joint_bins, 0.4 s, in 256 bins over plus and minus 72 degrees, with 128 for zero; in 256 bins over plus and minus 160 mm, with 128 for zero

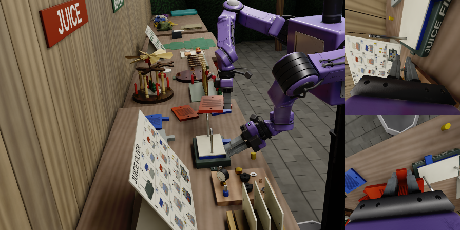R joints 119 48 54 128 -60 -80 114, 382 -155 1001, -1 0 -100, 31 95 0, 25. L joints 99 21 37 129 -27 99 14, 451 87 930, 87 -12 -48, -47 8 -88, 16. Torso joints 832. Base. Camera 761 1123 1548, -10 -91 -40, -99 15 -8

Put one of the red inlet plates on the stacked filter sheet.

124 99 140 105 142 126 124 3 157 161 117 131 181 73 109 43 128 128 128 128
